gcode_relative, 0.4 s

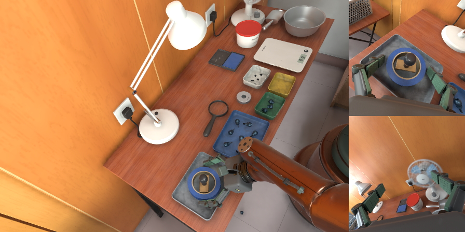R 506 -360 357, 96 26 -7, 22 -92 -31, 138. L 496 559 25, 64 30 -71, 42 -91 0, 128. Camera 308 780 837, 44 -40 -81, -81 -56 -16

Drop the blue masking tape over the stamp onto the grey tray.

T2 G91 G1 X-18.4 Y-8.0 Z51.8
